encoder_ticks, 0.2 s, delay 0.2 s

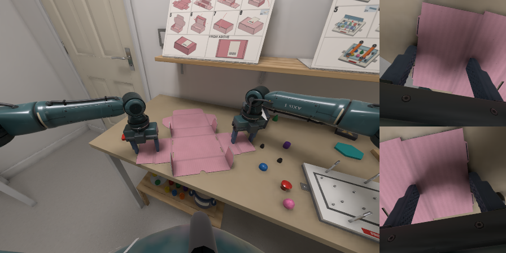R joints 94 35 -101 81 -85 82 -147, 540 -199 15, 0 0 -100, 20 -98 0, 72. L joints 93 47 -98 104 91 -84 68, 455 206 15, -1 0 -100, 21 -98 0, 73. Torso joints 252. Base. Camera 115 6 412, 78 6 -62, 7 -100 0
3119,2452,900,2964,1078,2983,374,72,3108,2585,928,3229,3083,1095,2826,73,252,0,0,2048

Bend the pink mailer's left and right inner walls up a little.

3166,2373,854,2981,1009,3060,470,71,3146,2469,902,3176,3078,967,2883,71,252,0,0,2048
